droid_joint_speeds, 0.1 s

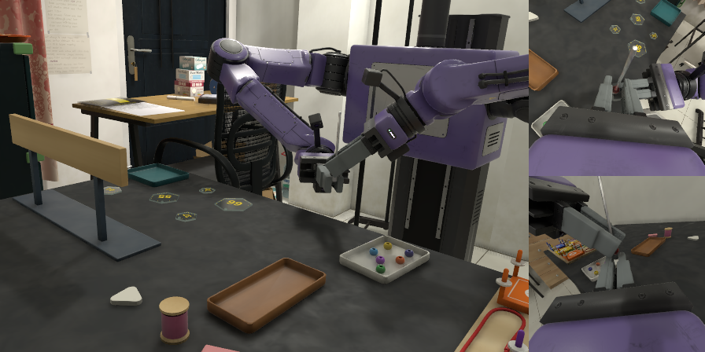R joints 100 34 50 130 -58 67 110, 458 45 86, 68 73 0, 73 -68 0, 9. L joints 127 56 55 131 81 31 11, 463 51 121, 40 -65 -65, -85 -53 1, 20. Torso joints 585. Camera 1087 475 320, -70 -66 -29, -70 72 4

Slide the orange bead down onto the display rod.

[0.00, 0.00, 0.00, 0.00, 0.00, 0.00, 0.00, 1.00, 0.06, 0.49, -0.10, 0.11, 0.51, 0.16, -0.96, 0.78, 0.000]
